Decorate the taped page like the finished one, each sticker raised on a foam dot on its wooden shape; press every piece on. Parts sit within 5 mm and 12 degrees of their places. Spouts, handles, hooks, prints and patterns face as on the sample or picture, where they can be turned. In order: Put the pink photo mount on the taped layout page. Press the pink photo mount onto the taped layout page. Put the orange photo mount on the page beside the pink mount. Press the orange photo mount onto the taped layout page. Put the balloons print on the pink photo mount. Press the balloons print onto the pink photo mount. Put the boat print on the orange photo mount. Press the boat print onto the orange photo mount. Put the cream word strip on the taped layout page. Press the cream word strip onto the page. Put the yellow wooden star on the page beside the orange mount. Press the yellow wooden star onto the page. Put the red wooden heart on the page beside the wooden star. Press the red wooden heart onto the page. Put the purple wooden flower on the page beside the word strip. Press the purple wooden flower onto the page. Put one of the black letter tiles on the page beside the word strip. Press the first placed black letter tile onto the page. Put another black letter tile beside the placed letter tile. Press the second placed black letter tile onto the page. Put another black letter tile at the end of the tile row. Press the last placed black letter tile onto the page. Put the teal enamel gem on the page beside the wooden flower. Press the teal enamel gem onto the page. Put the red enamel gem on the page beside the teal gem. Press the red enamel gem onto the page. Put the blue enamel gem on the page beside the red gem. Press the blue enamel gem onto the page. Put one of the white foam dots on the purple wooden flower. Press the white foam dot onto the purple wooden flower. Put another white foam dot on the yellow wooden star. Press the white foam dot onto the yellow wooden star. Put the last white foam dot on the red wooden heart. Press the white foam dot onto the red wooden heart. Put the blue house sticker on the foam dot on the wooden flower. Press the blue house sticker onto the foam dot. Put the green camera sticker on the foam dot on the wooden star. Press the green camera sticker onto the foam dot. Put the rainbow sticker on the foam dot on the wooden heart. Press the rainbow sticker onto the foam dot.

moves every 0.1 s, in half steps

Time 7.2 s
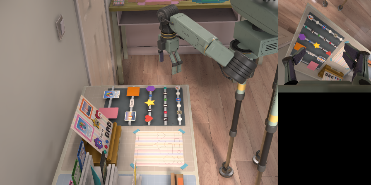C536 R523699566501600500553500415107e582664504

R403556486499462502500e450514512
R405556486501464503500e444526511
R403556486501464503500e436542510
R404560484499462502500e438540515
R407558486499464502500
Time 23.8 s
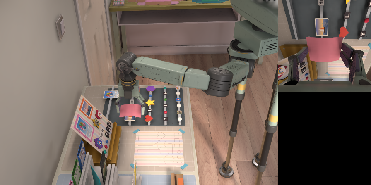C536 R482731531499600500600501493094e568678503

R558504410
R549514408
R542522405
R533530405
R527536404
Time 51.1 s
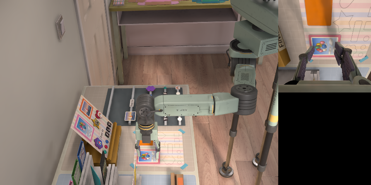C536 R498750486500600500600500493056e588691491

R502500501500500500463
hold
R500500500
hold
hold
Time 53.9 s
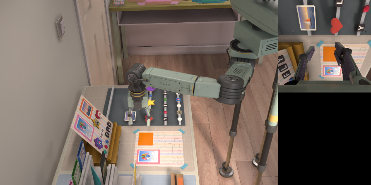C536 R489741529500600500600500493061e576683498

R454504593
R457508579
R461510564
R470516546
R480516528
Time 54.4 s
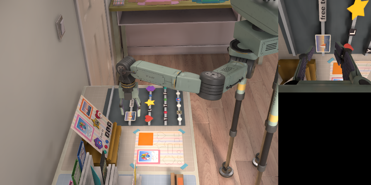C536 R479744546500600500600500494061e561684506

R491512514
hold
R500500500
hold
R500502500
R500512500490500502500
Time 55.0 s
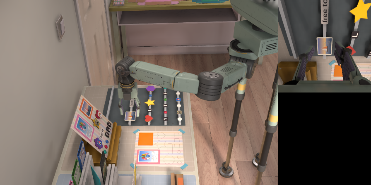C536 R478745547500600499600500494061e559684507

R500520500481500502500
R499518502487500500500
R499512502
R500508500
R500502500
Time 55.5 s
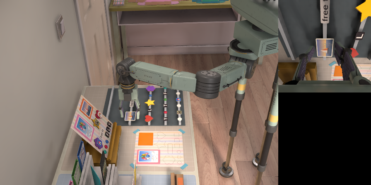C536 R478749548499600492600500494061e557684508

hold
R500500500500500500487
R500500500
hold
hold
hold
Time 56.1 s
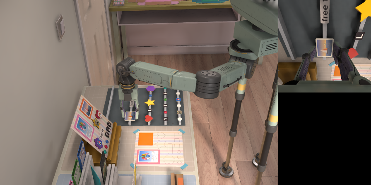C536 R478749548499600492600500494050e557684508

R498502499513500500500
R497504496525500498500
R495502496531500499500
R495500496529500500500
R497500496517500501500
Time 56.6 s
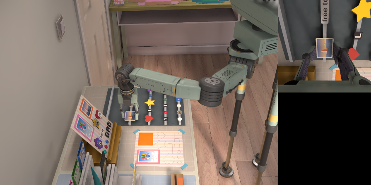C536 R478749547501599512600500493050e561690504

R496500498
hold
hold
R499500502484500501500
R501500503469500501500
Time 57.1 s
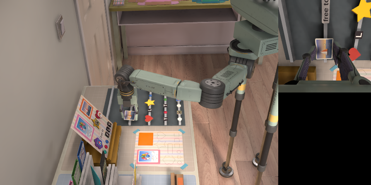C536 R478749547500599510600500494048e560690504

R501500507462500502500
R500500504463498503500
R499500502478500501500
R499498502491500500500
R500500500
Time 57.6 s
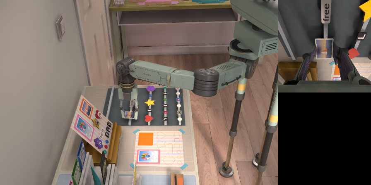C536 R478749548499599486600500494048e556682510

hold
R500498500503500499500
R500490500509500500500
R501482498516500499500
R500476496518500500500
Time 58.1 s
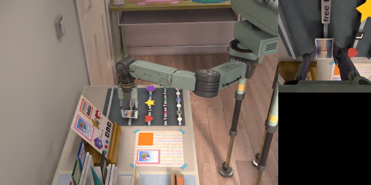C536 R478747548499600492600500494048e557683508

R499476497518500500500
R500484500
hold
hold
hold
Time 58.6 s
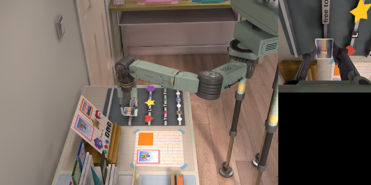C536 R478744547500600500600500494048e559684507

R510494489
R521486474501500498500
R534486456
R543490441
R547496423
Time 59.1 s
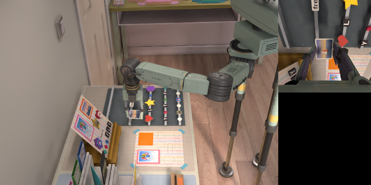C536 R486741537500600500600500494048e567683502

R550500411
R545506408
R536512413
R525524428
R516532448
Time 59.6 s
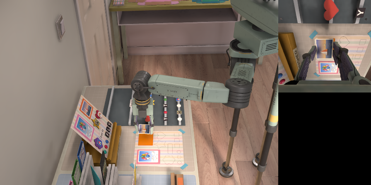C536 R495745515500600500600500494048e582685494

R507534470
R504530486
R502522496
R500516500
R500512500
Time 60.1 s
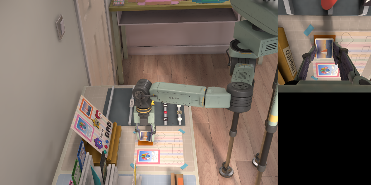C536 R496751512500600500600500494048e584689493

R500508500
R500504500
hold
hold
hold
R500500500500500500508
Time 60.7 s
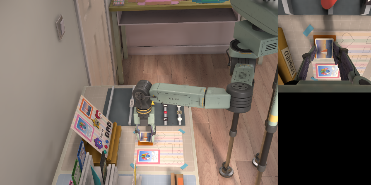C536 R496752512500600500600500494048e584689493

hold
hold
hold
R500496500
R500490500
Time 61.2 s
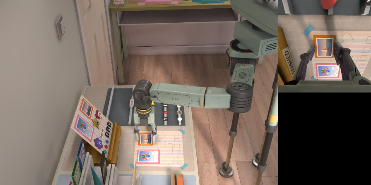C536 R496751512500600500600500494056e584689493

R500488500500500500460
R500494500500500500460
R500500500500500500460
R500500500500500500460
hold
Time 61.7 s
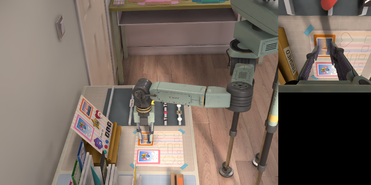C536 R496750512500600500600500494028e584688493

hold
hold
hold
hold
hold
R500504500
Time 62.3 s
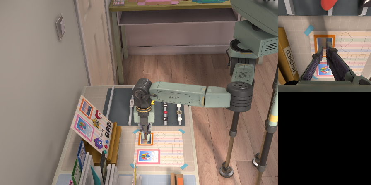C536 R496750512500600500600500494008e584688493

R500508500
R500512500
R500516500
R500514500
R500512500
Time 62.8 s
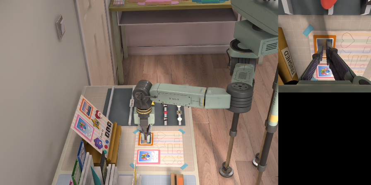C536 R496752512500600500600500494008e584689493

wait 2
R500502500
R500492500
R499480502
R499468506500500500522
R493460523
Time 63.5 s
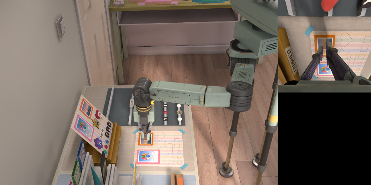C536 R496748513500600500600500494008e584687493

R486456544
R480464572e468468521
R475478592e456476524
R472488602
R472496602
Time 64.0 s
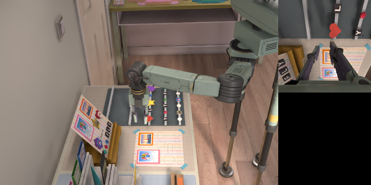C536 R490741532501600500600499494030e574681499

R471500604
R471500604
R472502602
R472504597
R476508584
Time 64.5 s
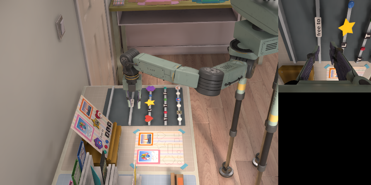C536 R483741559501600500600499494030e558680509

R480510570
R486514549
R492516532
R497512516
hold
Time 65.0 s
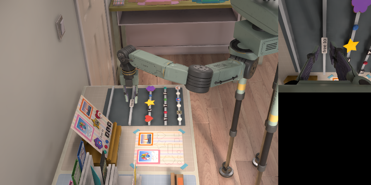C536 R480744572501600500600499494030e550681515

hold
hold
R498514499511500501500
R499526497518500500500
R500526496515500500500
R500514500
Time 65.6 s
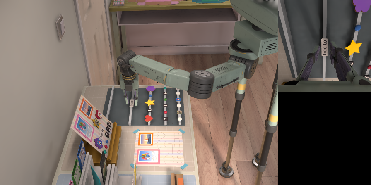C536 R480748571501600509600500494030e552686512

R499506502
hold
hold
R501500498500500500482
hold
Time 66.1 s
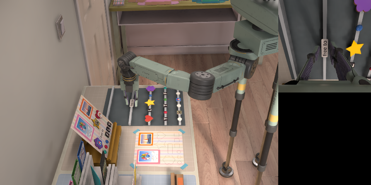C536 R480749571500600509600500494028e552687511

R500500500
hold
hold
hold
R500500500498500499500
R499498502487500500500
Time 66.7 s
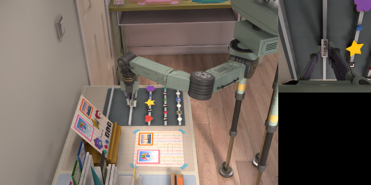C536 R480749571500600509600500494019e552687511

R500498504473500501500
R500498504468500503500
R500496504472500503500
R501488503
R500482500500502500500
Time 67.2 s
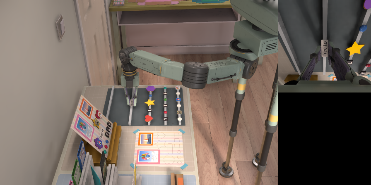C536 R480749572499599487600500494019e547680519

R500472500516502499500
R501472498525500498500
R500484496519498498500
R499496497507500499500
hold
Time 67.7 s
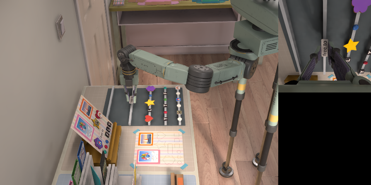C536 R480744571500600500600500494018e550681515

hold
R508494488
R517486473
R527486451
R537490435
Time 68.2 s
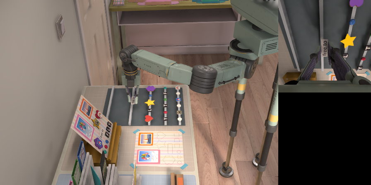C536 R483742566500600500600500493018e555680511

R544492419
R550494411
R553496406
R552498407
R552498407
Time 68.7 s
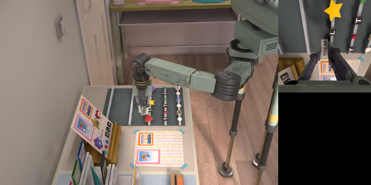C536 R496740543500600500600500493018e575680499

R554498404
R554500404
R552502407
R552504407
R552506407
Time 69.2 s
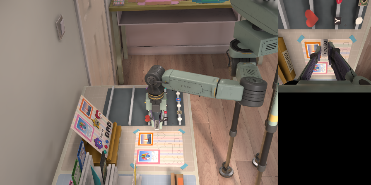C536 R510741517500600500600500493018e597683491

R549510410
R542516420
R535526435
R526534453
R514534474
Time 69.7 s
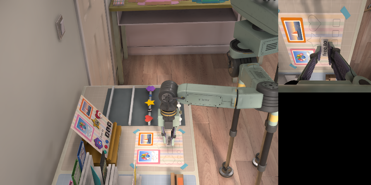C536 R520746498500600500600500493018e610687489

R507530490
R503522499
R500516500
R500510500
R500508500
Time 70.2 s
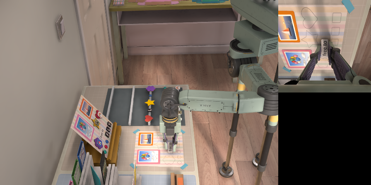C536 R521752496500600500600500493018e611690488

hold
hold
hold
R500500500500500500510
R500500500500500500506
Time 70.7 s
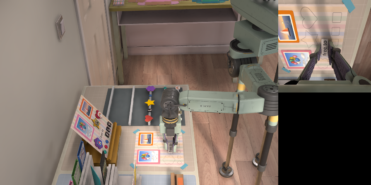C536 R521752496500600500600500493023e611690488

hold
hold
R500496500
R500490500
R500488500500500500484
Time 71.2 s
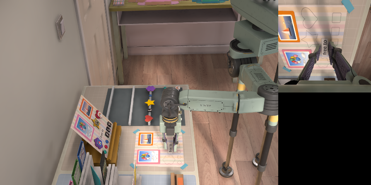C536 R521751496500600500600500493024e611690488

hold
hold
hold
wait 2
R500502500
R502508501
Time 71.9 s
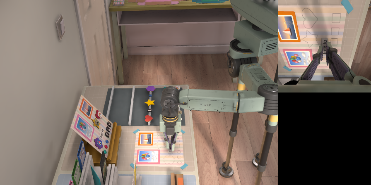C536 R521751496500600500600500493007e611690488

R502512501
R503516499
R501514498
hold
R500512500
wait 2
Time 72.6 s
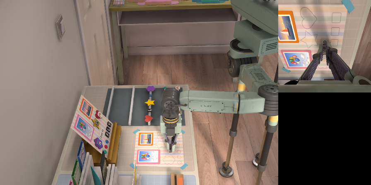C536 R521752497500600500600500493007e612690488

R500502500
R500492500
R499480502
R498468508500500500540
R493460525500500500540
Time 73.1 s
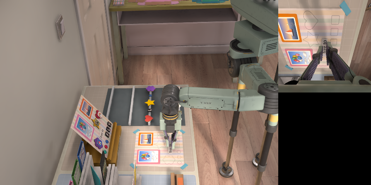C536 R521748498500600500600500494011e611689489

R487458547500500500540e483468508
R478466576500500500540
R474478594500500500539
R470488607
R470494607
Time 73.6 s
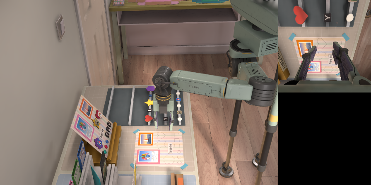C536 R515741521500600500600500493053e602682491

R471498610
R471500605
R469502609
R471504605
R471504604
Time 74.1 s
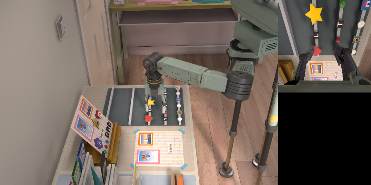C536 R507741550500600500600500494061e583678496

R471504599e419518526
R475506587e427528523
R480510572
R485512551
R491514533
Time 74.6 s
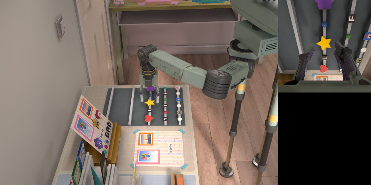C536 R502743569500600500600500494061e565681504

R495510515
hold
R500500500
hold
R500502500
R500512500
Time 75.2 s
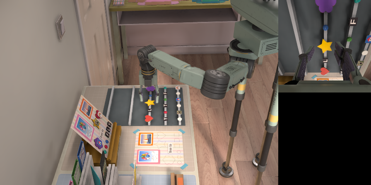C536 R502745570500600500600500493061e564681504

R500522500
R500520500
R500512500
hold
hold
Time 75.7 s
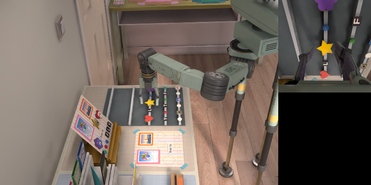C536 R502748570500600500600500493061e563683504

R500500500500500500483
hold
hold
hold
hold
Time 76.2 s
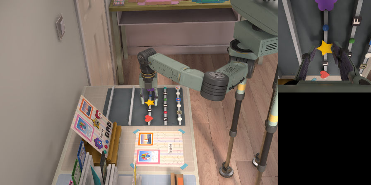C536 R502748570500600500600500493050e563683504

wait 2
R500492500
R500484500
R500478500
R500476500
R500482500
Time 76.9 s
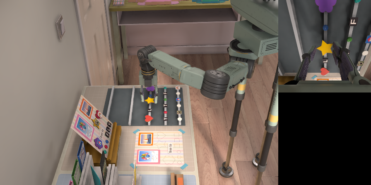C536 R502744570500600500600500493050e564681504

hold
hold
hold
R502496486
R505490471
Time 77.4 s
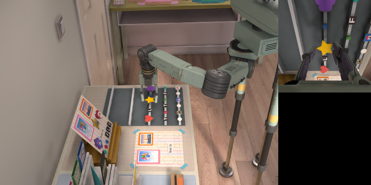C536 R502743568500600500600500494050e565681504

R508488451
R509492434
R510494417
R513496407
R514498403
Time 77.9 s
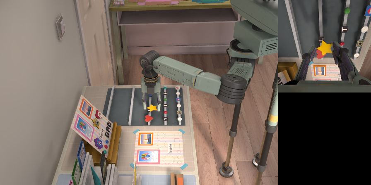C536 R505741548500600500600500493050e577682497

R514498403
R514498405
R514500403
R515504401
R513506402
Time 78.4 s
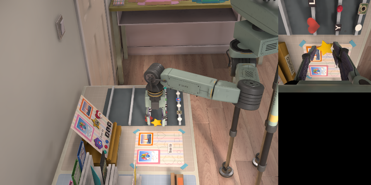C536 R508741522500600501600500493050e592685491

R513510407
R511516419
R511526434498498499500
R507532452
R504532473
